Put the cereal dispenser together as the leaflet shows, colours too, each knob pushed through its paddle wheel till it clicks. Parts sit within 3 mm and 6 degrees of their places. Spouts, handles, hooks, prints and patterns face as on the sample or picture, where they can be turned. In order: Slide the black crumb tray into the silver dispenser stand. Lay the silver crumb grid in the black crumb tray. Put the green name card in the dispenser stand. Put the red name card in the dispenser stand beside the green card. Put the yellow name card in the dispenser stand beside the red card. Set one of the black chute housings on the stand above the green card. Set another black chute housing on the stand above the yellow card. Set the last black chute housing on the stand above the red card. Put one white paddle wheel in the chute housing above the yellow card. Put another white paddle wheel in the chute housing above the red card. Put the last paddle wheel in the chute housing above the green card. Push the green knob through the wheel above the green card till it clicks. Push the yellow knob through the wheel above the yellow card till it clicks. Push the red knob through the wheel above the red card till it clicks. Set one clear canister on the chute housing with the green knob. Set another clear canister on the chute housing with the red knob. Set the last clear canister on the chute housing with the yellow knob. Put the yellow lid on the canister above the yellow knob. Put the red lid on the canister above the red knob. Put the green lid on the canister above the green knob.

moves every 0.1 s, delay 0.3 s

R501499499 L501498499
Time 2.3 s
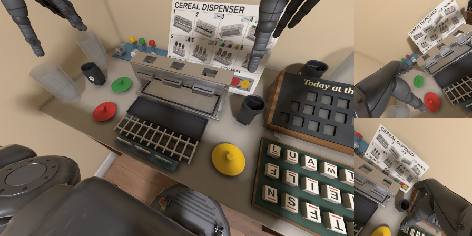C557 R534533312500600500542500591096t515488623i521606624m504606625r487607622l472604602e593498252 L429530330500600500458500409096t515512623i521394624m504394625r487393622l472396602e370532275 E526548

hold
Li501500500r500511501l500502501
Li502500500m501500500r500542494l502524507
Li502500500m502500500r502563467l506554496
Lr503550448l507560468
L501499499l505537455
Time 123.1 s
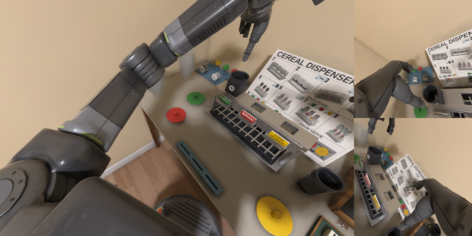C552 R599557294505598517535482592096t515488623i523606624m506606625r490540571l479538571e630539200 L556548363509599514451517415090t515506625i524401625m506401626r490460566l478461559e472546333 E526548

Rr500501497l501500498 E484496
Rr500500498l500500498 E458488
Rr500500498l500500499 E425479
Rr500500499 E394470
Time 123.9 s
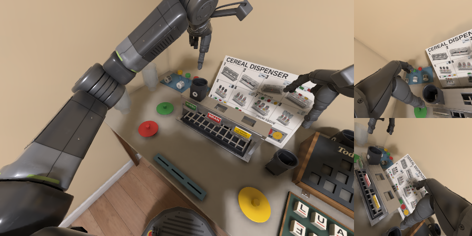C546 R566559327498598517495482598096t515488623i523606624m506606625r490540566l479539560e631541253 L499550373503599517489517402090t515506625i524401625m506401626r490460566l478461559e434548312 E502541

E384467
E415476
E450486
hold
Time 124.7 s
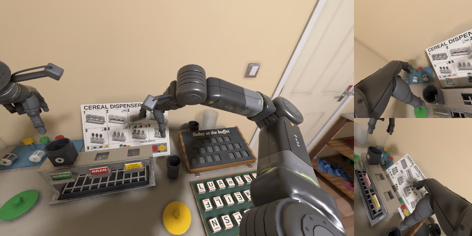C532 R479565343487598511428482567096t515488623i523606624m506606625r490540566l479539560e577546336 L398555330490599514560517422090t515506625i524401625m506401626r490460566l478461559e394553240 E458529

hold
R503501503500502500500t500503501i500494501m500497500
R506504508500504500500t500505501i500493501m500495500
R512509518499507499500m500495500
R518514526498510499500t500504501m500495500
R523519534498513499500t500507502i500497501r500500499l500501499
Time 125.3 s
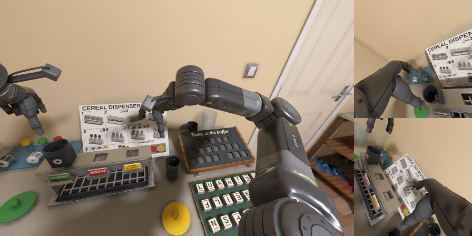C532 R480566345487598512429483569096t515490624i523600625m506604625r490540566l479539560e578546336 L398555329490599514561517422090t515506625i524401625m506401626r490460566l478461559e394553240 E458529

R525521538498515499500t500502500i501500500r500500499
R526522540497516499500r500500501
R526522540497516499500r500500501
R527522541498517499500i500501500
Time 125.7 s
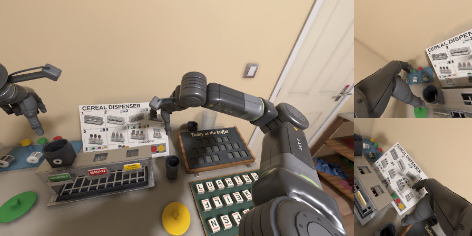C532 R488573358490599510442486580086t515497625i523597626m506599625r490540566l479539559e583550333 L398555329490599514561517422090t515506625i524401625m506401626r490460566l478461559e394553240 E458529

R526521540498516499500
R526522540498516499500
R526522540498516499500
R527522541498516499500
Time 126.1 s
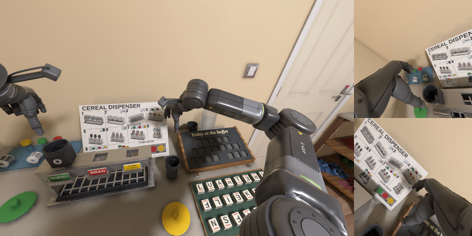C532 R499582375493599508461490592089t515495624i524599625m506599625r490540566l479539559e587553331 L398555329490599514561517422090t515506625i524401625m506401626r490460566l478461559e394553240 E458529

R527521541498516499500
R526522540498516499500e494500505
R526522540498516499500
R526521541498516499500
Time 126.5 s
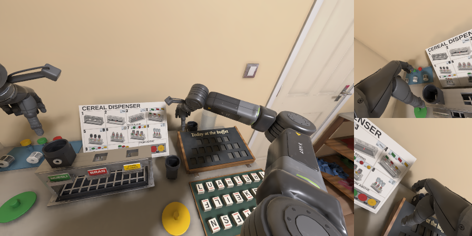C532 R509592392496600505483495598089t515495624i524599626m506599625r490540566l479539559e587555331 L398555329490599514561517422090t515506625i524401625m506401626r490460566l478461559e394553240 E458529

R526521539498516498500
R524519536499515498500
R520516531499513499500
R515511522499509500500
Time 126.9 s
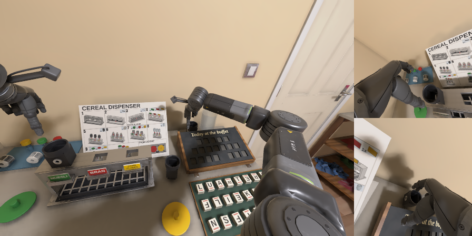C532 R520602409499600501505499600089t515495624i524599626m506599625r490540566l479539559e582555334 L398555329490599514561517422090t515506625i524401625m506401626r490460566l478461559e394553240 E458529

R509506513500506500500
R504502505
hold
hold
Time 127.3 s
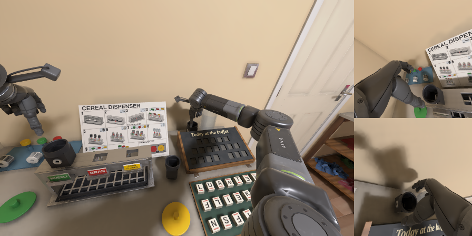C532 R527607419500600500519501598089t515495624i524599626m506599625r490540566l479539559e577556336 L398555329490599514561517422090t515506625i524401625m506401626r490460566l478461559e394553240 E458529

hold
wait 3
R500501499t500506500i500495500m500495500
R500506500500499500500
R501512501t500505500i500496500m501495500
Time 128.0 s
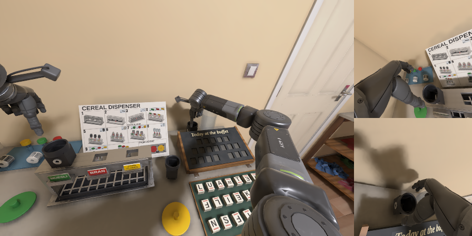C532 R527608420500600500520500598089t515495624i524599626m506599625r490540566l479539559e577556337 L398555329490599514561517422090t515506625i524401625m506401626r490460566l478461559e394553240 E458529

R501516501500498500500t500505500i500496500m501495500
R500515500t500505500i500496500m500495500
R500510499t500505500i500496500m500495500
R500504498t500505500i500496500m500495500
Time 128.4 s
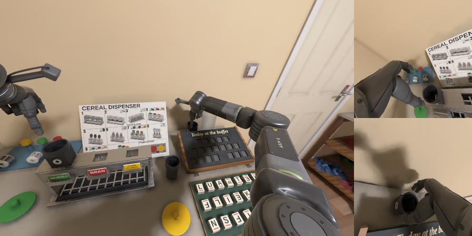C532 R527612421500600500518500598076t515502624i524593626m507592625r490540566l479539559e576558337 L398555329490599514561517422090t515506625i524401625m506401626r490460566l478461559e394553240 E458529

Rt500505500i500496500m500495500
Rt500505500i500496500m500495500
Rt500499500i500496500m499500500
Ri500496500
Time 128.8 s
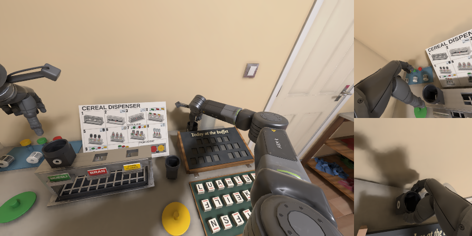C532 R527616421500600500518500598065t515507624i524587626m506587625r490540566l479539559e576558337 L398555329490599514561517422090t515506625i524401625m506401626r490460566l478461559e394553240 E458529

Ri500500499m500501500
Rt500515500i499495500m500493499r500500498
Rt501529497i499489500m500486498r500500497l500500497
Rt502538492i499482498m500481496r500500497l501500497
R500495499r500500497
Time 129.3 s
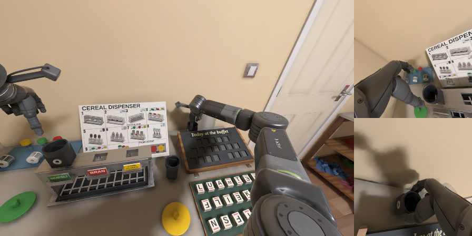C532 R527616421500600500518500598063t515507624i524585625m506586625r490540566l479539559e576558337 L398555329490599514561517422090t515506625i524401625m506401626r490460566l478461559e394553240 E458529

R500490499t502536492i498481498m500480496r500500497l501501498
R497479496500499500500r500500497l500500498
R493467492500497500500r500500497l500500498
R489457487500494500500r500500497l500500498
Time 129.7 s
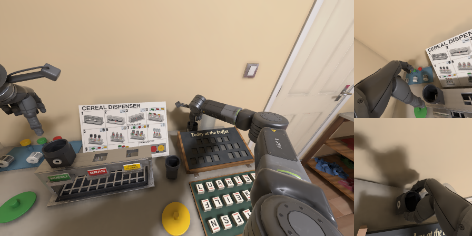C532 R527614421500600500518500598060t515510624i524584625m506586625r490540562l479540556e576558337 L398555329490599514561517422090t515506625i524401625m506401626r490460566l478461559e394553240 E458529

R485453482500491500500
R481451478500489500500r500501498l500501498
R479450477500488500500e502486499
R478452475500487500500
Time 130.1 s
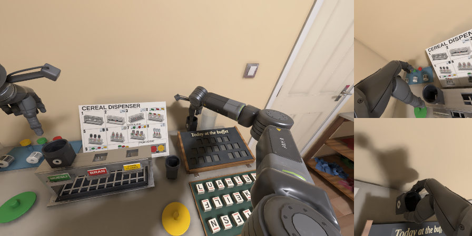C532 R524602417500600500512500599060t515510625i524584626m506586625r490540559l479540553e577556336 L398555329490599514561517422090t515506625i524401625m506401626r490460566l478461559e394553240 E458529

R475457473500485500500r500501499l500501499
R471465469500483500500
R467473464500481500500
R466483462500480500500r499501499
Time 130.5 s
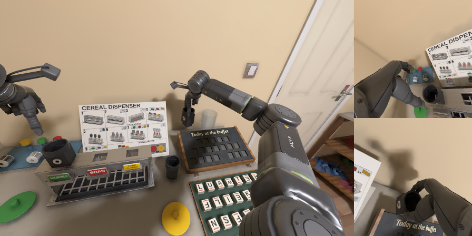C532 R515581407500600500492500600060t515510625i524584626m506586625r490541557l478541552e579550335 L398555329490599514561517422090t515506625i524401625m506401626r490460566l478461559e394553240 E458529

R466491462500480500500
R465495462500479500500
R465497461499479500500
R465497461499480500500
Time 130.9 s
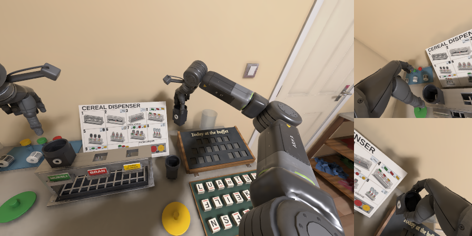C532 R501573392500600501465499594060t516510625i524584626m506586625r490542556l478542551e578549336 L398555329490599514561517422090t515506625i524401625m506401626r490460566l478461559e394553240 E458529

R465497461500480500500
R465497462500479500500
R465496462500479500500e486495506
R465497461499480500500e485493506
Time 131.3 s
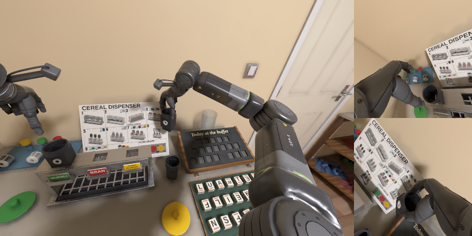C532 R487573377501600500440500580060t516510625i524584626m506586625r490542556l478542551e574548337 L398555329490599514561517422090t515506625i524401625m506401626r490460566l478461559e394553240 E458529

R466497461499480501500e481496507
R466497462500480500500e478499508
R465497462500480500500e476498508
R466497463500480501500e474497507
